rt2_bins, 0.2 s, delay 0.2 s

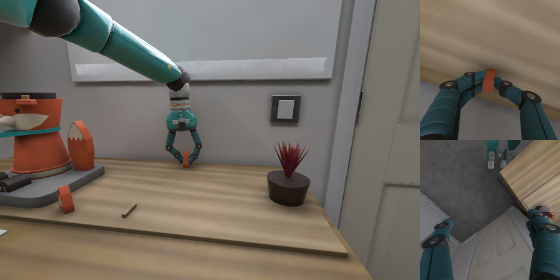R 418 -135 407, 0 0 -100, 0 100 0, 126, tips 0 -75 146, 12 74 147, -12 74 147. L 519 531 37, 5 -5 -100, -78 62 -7, 10, tips 0 12 143, 12 -14 145, -12 -15 145. Base. Head 46 13. Camera 173 67 226, 68 70 -22, 72 -70 0

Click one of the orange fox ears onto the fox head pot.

0 128 128 128 128 128 128 0 128 128 128 128 128 128 128 128 128 126 129 145 129 129 121 255 128 128 128 128 128 128 128 128 128 128 128 128 128 128
